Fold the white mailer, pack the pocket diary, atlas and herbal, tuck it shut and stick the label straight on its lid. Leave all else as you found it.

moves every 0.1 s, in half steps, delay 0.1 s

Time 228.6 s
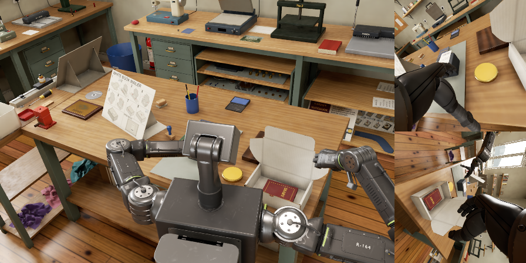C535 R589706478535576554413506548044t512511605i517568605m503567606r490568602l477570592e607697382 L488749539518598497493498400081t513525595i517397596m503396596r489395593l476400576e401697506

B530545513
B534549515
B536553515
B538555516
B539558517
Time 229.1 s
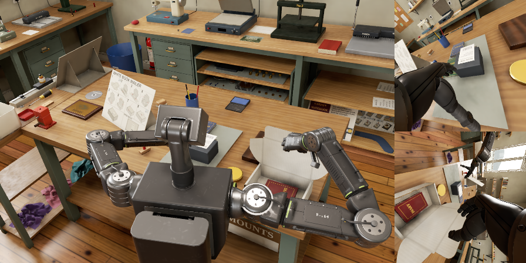C535 R565706507533576556410506544044t512511605i517568605m503567606r490568602l477570592e588697412 L461749562518598497498498400081t513525595i517397596m503396596r489395593l476400576e375697525

B540560518
B541562518
B542562518
B542562518
B541561518
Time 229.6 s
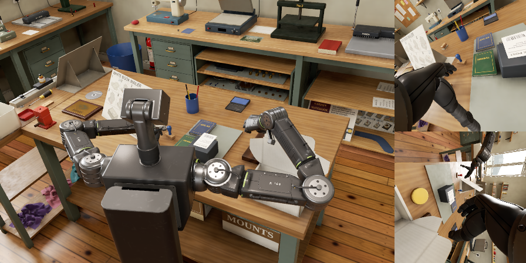C535 R533706541529576558408506538044t512511605i517568605m503567606r490568602l477570592e561697447 L425749589519598499505498400081t513525595i517397596m503396596r489395593l476400576e341697547

B540560518
B539558517
B538555516
B536552515
B533548515
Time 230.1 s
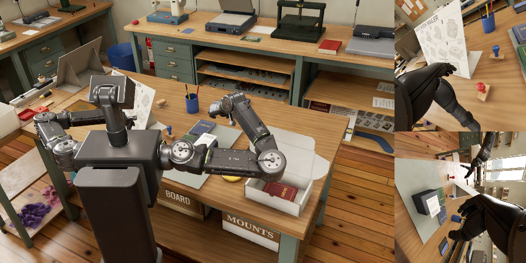C535 R499706571525576560405507532044t512511605i517568605m503567606r490568602l477570592e534697479 L389749613519598500511498401081t513525595i517397596m503396596r489395593l476400576e309697565

B530544513
B527540512
B523535510
B520529508
B516523506
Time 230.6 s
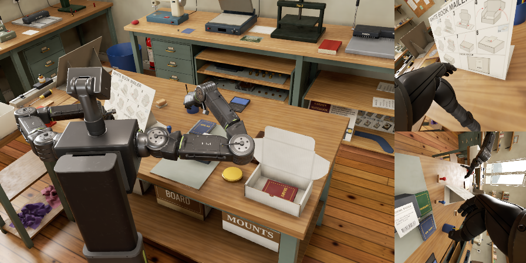C535 R475706591523576560404507528044t512511605i517568605m503567606r490568602l477570592e515697499 L363749628519598501515498401081t513525595i517397596m503396596r489395593l476400576e287697576

B512517505
B507511504
hold
hold
hold
